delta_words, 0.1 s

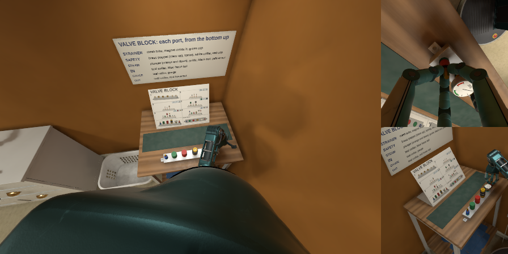R 159 770 338, -8 100 -4, -89 -9 -44, 7, tips 0 -10 151, 13 7 153, -9 5 152. Base. Head 20 57. Camera 844, 0 84 54, 100 0 0

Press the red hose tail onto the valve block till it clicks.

R right 1 down 1 away 2 tipaway 0 open 3t500499500i500500499m499500500 B500500500
